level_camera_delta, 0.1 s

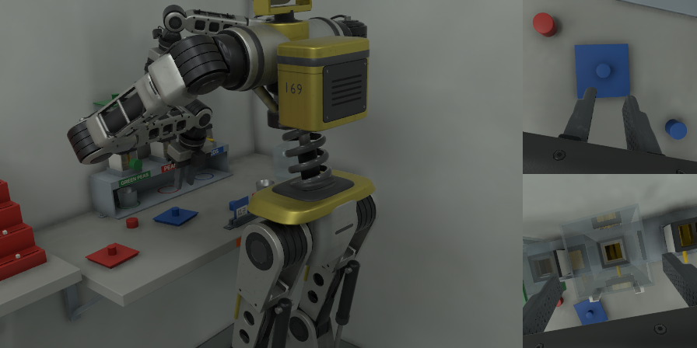R -293 284 1631, -26 94 22, 66 1 76, 110. L -223 497 1413, -25 93 25, 70 -1 72, 30. Base. Camera 610, -1 32 95, 100 4 0

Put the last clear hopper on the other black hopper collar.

R533497474502500502500 L500500500 B500500500
